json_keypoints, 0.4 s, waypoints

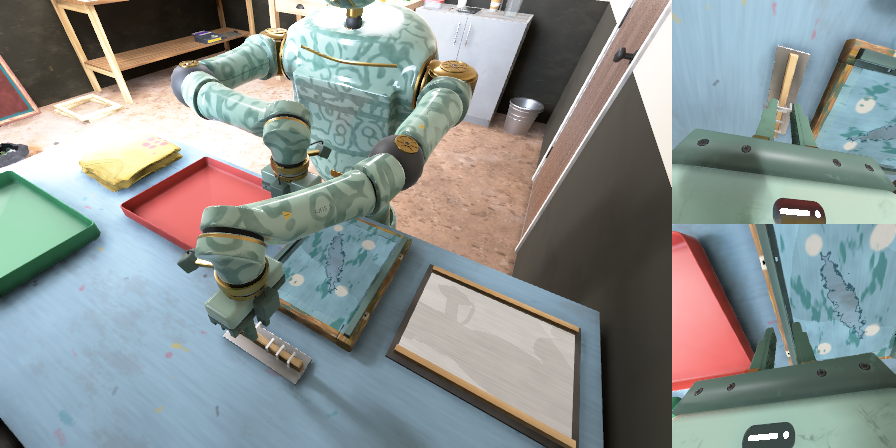R 473 69 894, 0 0 -100, 0 100 0, 24. L 693 153 869, 0 -1 -100, -100 0 0, 20. Base. Camera 861 386 1349, -64 -35 -68, -51 86 3
{"right": {"points": [473.1, 69.8, 1013.5, 473.1, 47.3, 893.6, 473.0, 91.3, 893.5]}, "left": {"points": [693.0, 153.8, 988.5, 673.1, 152.6, 868.5, 712.8, 152.6, 868.5]}, "base": [0.0, 0.0, 0.000]}

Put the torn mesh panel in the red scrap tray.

{"right": {"points": [473.7, 69.8, 994.9, 473.7, 47.3, 875.0, 473.6, 91.3, 874.9]}, "left": {"points": [693.5, 156.2, 980.9, 683.4, 154.9, 860.9, 703.4, 155.0, 860.9]}, "base": [0.0, 0.1, 0.000]}
